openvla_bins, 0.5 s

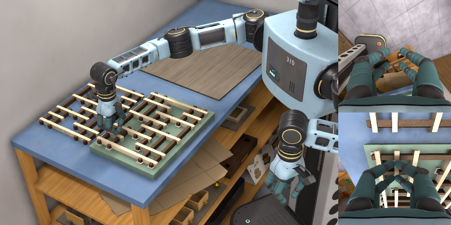R -194 56 1680, 6 80 60, 57 -52 64, 0, tips 19 -7 130, 19 8 130, -19 7 130, -19 -7 130. L 306 212 1301, 5 80 60, -88 32 -35, 20, tips 19 18 131, 19 -18 131, -19 -18 131, -19 18 131. Base. Camera 1911, -6 -80 -60

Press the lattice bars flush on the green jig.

172 78 115 128 128 128 111 128 111 128 128 145 129 128 144 129 128 111 128 128 128 128 128 128 128 45 128 128 128 128 128 128 128 128 128 128 128 128 128 128 128
